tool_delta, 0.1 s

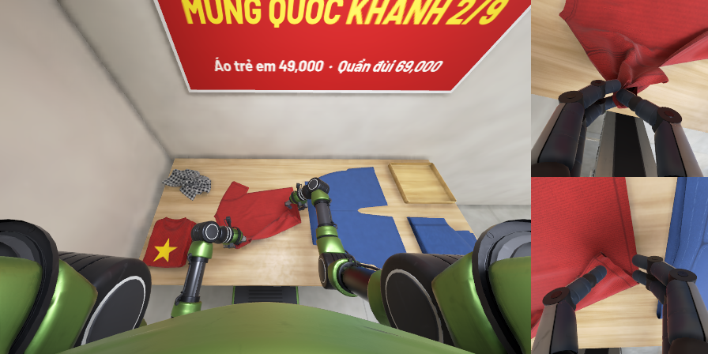R 164 916 388, 0 100 1, 100 0 1, 33, tips 0 -26 145, 12 25 147, -12 24 147. L -135 837 180, 0 100 0, 98 0 18, 0, tips 0 5 141, 12 -7 144, -12 -6 144. Base. Head 0 57. Camera 1788, 0 84 54, 100 0 0

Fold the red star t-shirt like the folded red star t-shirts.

R500500500500500500501t500500500i500501500m500500500 L495500504500500500500t500480488i500519491m500518490 B500500500
